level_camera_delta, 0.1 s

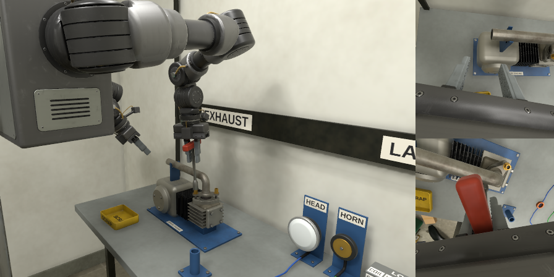R -45 289 969, 8 100 -3, 94 -8 -34, 20. L -242 298 1115, 56 77 32, 49 0 -87, 50. Camera 561, 0 22 98, 100 -1 0

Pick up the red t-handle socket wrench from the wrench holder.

R506500498502498505481 L500500500
